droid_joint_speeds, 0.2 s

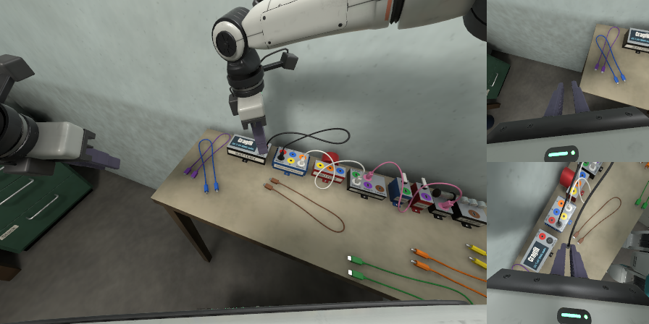R joints 119 4 -122 78 120 -84 152, 483 -68 1002, -2 -24 -97, -100 3 1, 11. L joints 118 78 -103 139 79 -82 62, 411 290 1037, 47 1 -88, 0 -100 -1, 21. Torso joints 374. Base. Head -2 50. Camera 147 -3 1339, 65 -3 -76, -4 -100 0

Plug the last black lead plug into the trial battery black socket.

[-0.41, -0.75, -0.25, -1.43, -0.03, -0.73, -0.17, 1.00, 0.00, -0.01, 0.00, 0.01, 0.00, -0.01, 0.01, 0.84, 0.000, 0.000, 0.000, 0.00, 0.00, 0.00]
